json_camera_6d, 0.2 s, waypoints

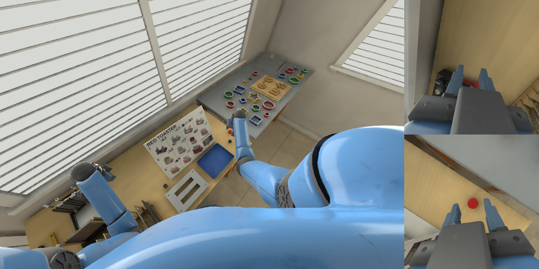R 217 -53 1000, 1 24 97, 100 3 -1, 50. L -488 218 712, -19 35 92, 81 59 -6, 34. Base. Camera 874, 0 -56 -83
{"right": {"position": [0.217, -0.053, 1.000], "rotation": [0.029, -0.969, 0.245, 1.000, 0.027, -0.013], "gripper": 0.050}, "left": {"position": [-0.488, 0.218, 0.712], "rotation": [0.558, -0.728, 0.398, 0.807, 0.588, -0.055], "gripper": 0.034}, "base": [0.000, 0.000, 0.000]}

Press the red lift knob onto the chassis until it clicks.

{"right": {"position": [0.217, -0.027, 1.038], "rotation": [0.020, -0.970, 0.243, 1.000, 0.019, -0.009], "gripper": 0.050}, "left": {"position": [-0.489, 0.218, 0.712], "rotation": [0.560, -0.728, 0.396, 0.807, 0.588, -0.060], "gripper": 0.034}, "base": [0.000, 0.000, 0.000]}
